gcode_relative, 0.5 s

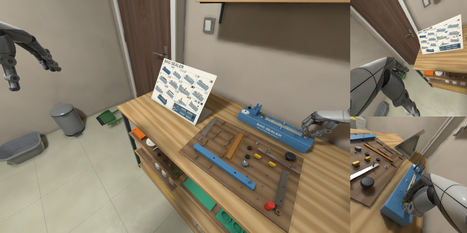R 616 -603 93, 1 2 -100, 68 73 3, 8, tips 17 39 134, 26 63 135, 7 62 135, -11 46 61. L 472 399 414, 0 0 -100, -100 0 0, 104, tips 9 10 133, 25 -112 135, 6 -113 135, -11 -113 131. Base. Camera 139 5 569, 76 5 -65, 6 -100 0

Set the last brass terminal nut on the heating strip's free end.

T1 G91 G1 X0.1 Y0.1 Z-3.4 A-0.4 B-0.1 C-3.5 S0.0
T2 G91 G1 X0.1 Y0.4 Z-0.2
